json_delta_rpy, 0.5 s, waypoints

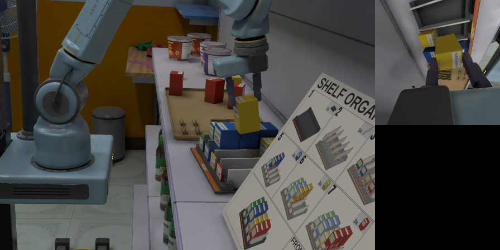R 494 -273 177, 19 2 -98, -98 -10 -19, 43. Base. Camera 251 -1194 413, 11 94 -31, 99 -10 6

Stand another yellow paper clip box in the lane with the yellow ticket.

{"arm": {"position": {"x": 8.3, "y": 0.8, "z": -40.9}, "rotation": {"roll": -0.1, "pitch": 0.0, "yaw": 0.1}, "grip": 0.58}, "base": {"forward": 0.0, "left": -0.2, "turn_left": 0.0}}
